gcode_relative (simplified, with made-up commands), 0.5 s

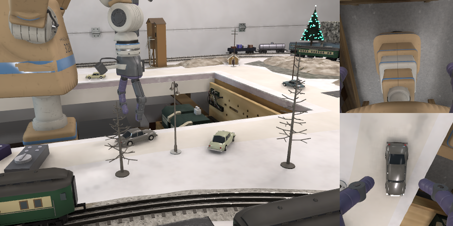R 257 -437 84, 0 0 -100, -31 95 0, 58, tips 0 -37 146, 0 37 147. L 346 -4 269, 0 0 -100, 0 -100 0, 126, tips 0 75 146, 0 -74 147. Camera 150 -1171 315, 26 92 -30, 96 -28 -2

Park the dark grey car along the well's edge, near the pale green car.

T1 G91 G1 X9.8 Y3.8 Z-57.8 A0.1 B0.0 C0.3 S54.6
T1 M100 (thumb) 0.0 1.2 -0.5
T1 M100 (index) 0.0 -0.1 0.0
T2 G91 G1 X0.0 Y0.1 Z0.0
